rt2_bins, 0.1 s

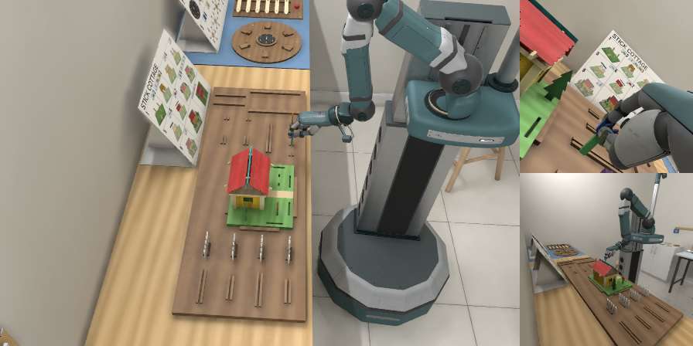R 47 -425 115, -1 -41 -91, -7 -91 41, 0, tips 20 59 113, 21 69 126, 5 41 64. Base. Camera 1182 -410 1258, -64 -8 -76, -13 99 1

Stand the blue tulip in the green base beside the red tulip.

0 128 128 128 128 128 128 255 128 128 128 128 128 128 128 128 128 143 128 129
